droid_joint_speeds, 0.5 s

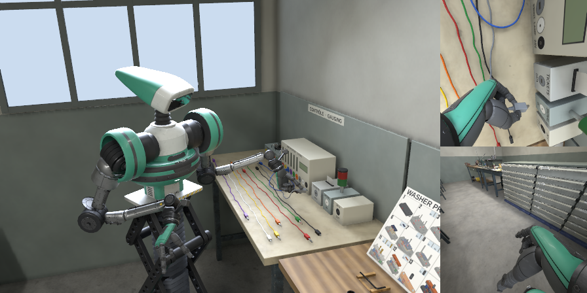R joints -29 17 -36 140 -56 -100 129, 277 -196 91, 60 0 -80, -1 -100 -1, 72, tips 15 -12 123, 15 106 124, 6 43 74, -10 40 66, -22 39 60. L joints -25 12 56 117 45 -78 135, 286 570 96, 94 4 -34, 35 -18 92, 5, tips 15 -33 124, 16 -60 125, 7 -45 63, -10 -43 56, -22 -42 51. Torso joints 362. Base. Camera 1170 -859 850, -67 68 -30, 72 69 -5

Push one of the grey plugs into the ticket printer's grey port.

[0.00, 0.00, 0.00, 0.01, 0.00, 0.00, -0.01, 0.26, 0.000, 0.000, 0.000, 0.000, 0.000, 0.000, 0.000, 0.000, 0.000, 0.000, 0.000, 0.000, 0.000, 0.000, 0.000, 0.10, -0.14, 0.22, -0.25, 0.43, 0.21, -0.03, 1.00, 0.000, 0.000, 0.000, 0.000, 0.000, 0.000, 0.000, 0.000, 0.000, 0.000, 0.000, 0.000, 0.000, 0.000, 0.000, -0.002, 0.000, 0.000, 0.000]
